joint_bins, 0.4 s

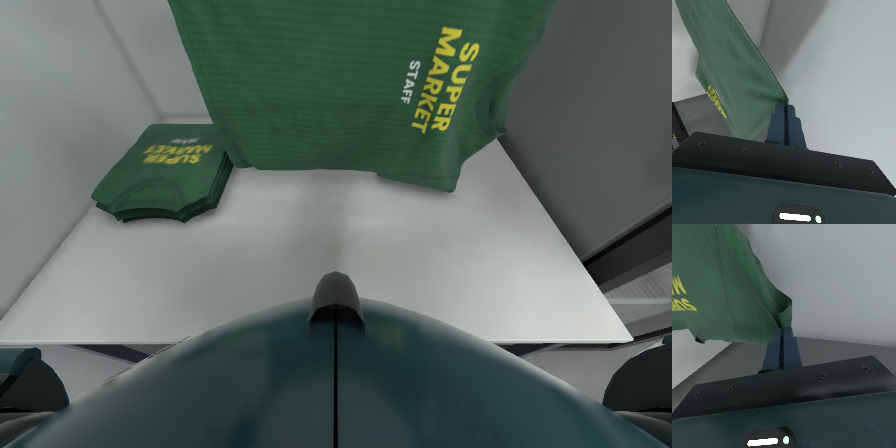R joints 128 41 -78 74 -107 85 -56, 589 -285 1383, 85 -5 -52, 52 -3 85, 2. L joints 113 43 -67 61 103 -77 -66, 619 254 1325, 65 -54 -54, 72 21 66, 3. Torso joints 359. Base. Head 0 52. Camera 105 0 1279, 61 0 -79, 0 -100 0

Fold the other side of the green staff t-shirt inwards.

128 124 128 120 126 124 124 0 129 123 128 120 125 130 124 0 128 128 128 128 128 128
